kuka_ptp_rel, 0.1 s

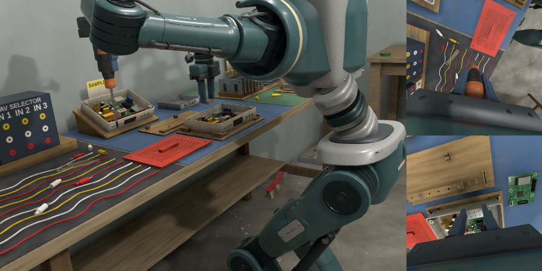R joints 95 25 -99 100 -86 82 -105, 432 -56 75, -1 0 -100, 0 -100 0, 35. L joints 119 70 -94 103 -74 110 -47, 396 365 255, -1 -1 -100, -99 -13 1, 29. Torso joints 290. Base. Camera -393 971 376, 61 -73 -31, -78 -62 -8

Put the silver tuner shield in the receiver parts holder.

R: PTP_REL {A1 -0.62, A2 -1.97, A3 0.32, A4 -6.25, A5 0.27, A6 0.33, A7 -4.23}
R: GRIP(31.8)
L: PTP_REL {A1 0.03, A2 0.02, A3 0.02, A4 0.08, A5 0.02, A6 0.02, A7 0.06}
L: GRIP(0.0)
